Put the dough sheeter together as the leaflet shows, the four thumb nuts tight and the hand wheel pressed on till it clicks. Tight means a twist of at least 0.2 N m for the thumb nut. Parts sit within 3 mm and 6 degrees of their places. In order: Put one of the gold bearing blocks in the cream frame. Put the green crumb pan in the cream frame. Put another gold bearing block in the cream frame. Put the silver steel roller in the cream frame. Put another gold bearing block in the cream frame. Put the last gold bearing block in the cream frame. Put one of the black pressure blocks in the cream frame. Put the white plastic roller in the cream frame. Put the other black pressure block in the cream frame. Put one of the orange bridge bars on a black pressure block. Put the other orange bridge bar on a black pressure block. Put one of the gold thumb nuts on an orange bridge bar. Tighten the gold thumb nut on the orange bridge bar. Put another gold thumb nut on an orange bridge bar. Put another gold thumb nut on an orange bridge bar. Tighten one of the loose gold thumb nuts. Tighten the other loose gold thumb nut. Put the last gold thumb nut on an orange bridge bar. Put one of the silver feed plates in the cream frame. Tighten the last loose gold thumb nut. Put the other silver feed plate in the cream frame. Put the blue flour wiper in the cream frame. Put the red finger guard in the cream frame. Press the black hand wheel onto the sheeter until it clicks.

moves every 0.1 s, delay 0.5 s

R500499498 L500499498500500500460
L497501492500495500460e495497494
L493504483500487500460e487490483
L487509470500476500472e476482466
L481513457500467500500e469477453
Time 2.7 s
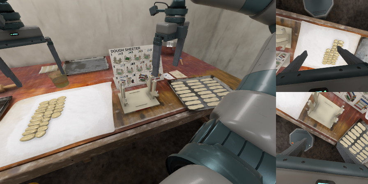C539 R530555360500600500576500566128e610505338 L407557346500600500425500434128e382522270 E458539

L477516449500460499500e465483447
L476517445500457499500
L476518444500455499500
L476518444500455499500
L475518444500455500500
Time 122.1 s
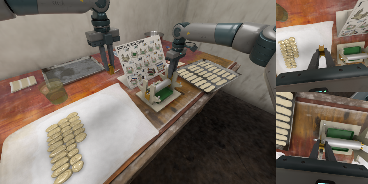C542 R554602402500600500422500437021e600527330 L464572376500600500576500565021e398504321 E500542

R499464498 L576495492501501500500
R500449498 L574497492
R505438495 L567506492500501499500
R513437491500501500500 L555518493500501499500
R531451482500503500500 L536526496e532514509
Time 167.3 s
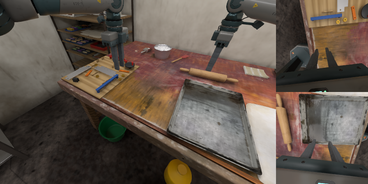C542 R594573379500600499442499418053e632518304 L476573381500600500550500587030e410504326 E500542

B534526534
B529522528
B523516522
B517512516
B511507510
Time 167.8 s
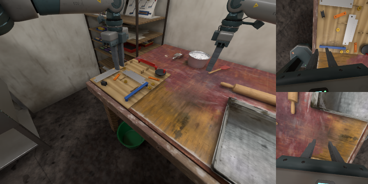C542 R594573379500600499442499418053e632518304 L476573380500600500550500587030e410504326 E500542

hold
hold
hold
hold
hold
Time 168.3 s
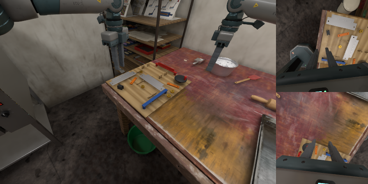C542 R594573379500600499442500418053e633518304 L476573380500600499550500587030e410504326 E500542

hold
hold
hold
R498500499500500500507 L499500499500500500530
R493506505 L498508504
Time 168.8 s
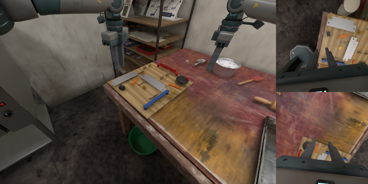C542 R594573380500600500442500418053e632518305 L476573381500600500550500587030e410504327 E500542

R486515512 L496520512
R476528523 L493537523500499500500
R467539532 L491551532
R460547538501499500500 L489561537501498500500
R458550540 L490565538
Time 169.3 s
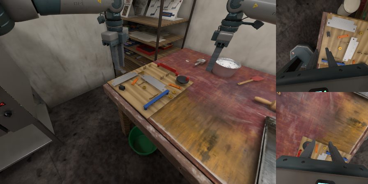C542 R594573380500600500442500418060e632518305 L476573381500600500550500587032e410504327 E500542

R458551540 L491565531
R459549538501499499500 L494562522
R465541532 L496553512
R473531524 L497542506
R484517514 L498525501
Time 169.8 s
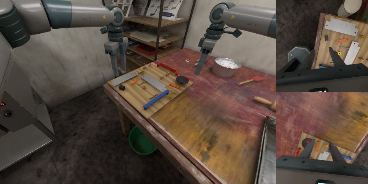C542 R584585390500600499442499418060e624523314 L474588390500600499549501587060e412514332 E500542

hold
L500502498
hold
hold
hold
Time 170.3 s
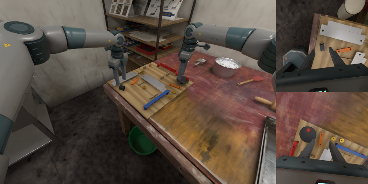C542 R569604404500600499444499417060e607533328 L472612399500600499548501588060e415529337 E500542

hold
R500508499500500500474 L500508499500499499475
R500518499e496508503 L501516499
R500530499 L500521499
R499537499 L500518500
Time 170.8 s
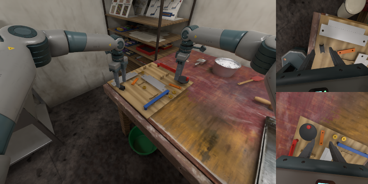C542 R568606406500600500444500417060e605534330 L472615400500600500548500588060e415531338 E500542

R499539499500500501500 L500511499
R499537499 L500505499
R500530498
R500521499501500500500
R500511499
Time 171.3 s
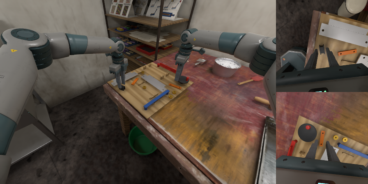C542 R568611407500600500444500417034e605536330 L472619400500600500547500588035e415533338 E500542

R499504499
hold
R499499498500500500466 L499499499500500500465
hold
hold
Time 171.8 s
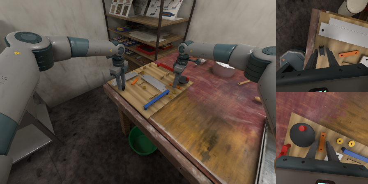C542 R568625406500600499444499417034e605543331 L472623400500600500547500588035e415535339 E500542

hold
hold
hold
R500492499 L500492499
R500484499 L500484499
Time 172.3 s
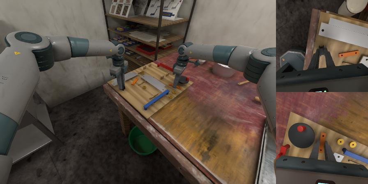C542 R568626406500600500444500417019e606544331 L472623400500600500547500588020e415535339 E500542

R500468499 L500468499
R500453498 L500455498
R500441497 L501442496e505471494
R502435493 L504437494500501500500e508468493
R505435482500505500500 L515438486500507500500
R510437469500511500500 L526442477500514500500
R514440458500515500500 L537446469500520501500
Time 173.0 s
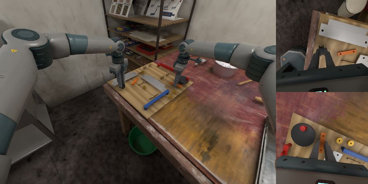C542 R568621406500600500444500417019e606542330 L472617400500600500547500588020e415533338 E500542

R517443452499517500500e531467470 L543449465500523501500
R518445450499517500500 L545452463499523500500
R517448451499517500500 L542455465499522500500
R513457459499514500500 L535463471499518500500
R509468469499511500500 L525472478500514500500
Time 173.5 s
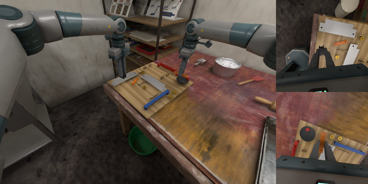C542 R570596400500600501438501421019e610529326 L478593395501600500555499583020e417519334 E500542

R505481482 L514484487
L506492494
hold
hold
L499499498
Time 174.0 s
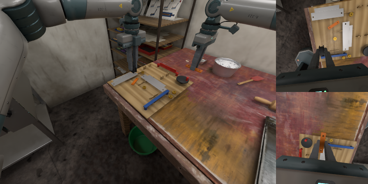C542 R576575382500600501422500437019e623517312 L494575382500600500578500563020e424508332 E500542

hold
B498498497
B492494489
B484487477
B474480463
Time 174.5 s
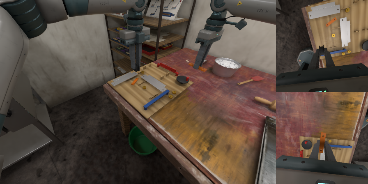C542 R577572379500600500420500440019e625515309 L497572380500600500580500559020e427506331 E500542

B466473451
B458469441
B452465433
B447462426
B445460422
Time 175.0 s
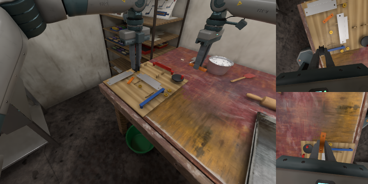C542 R578572379500600500420500440019e625515311 L497572379501600500580500560020e425506330 E500542

R499498498 B444460420
B444460420
B445461423
B449463428
B454466435
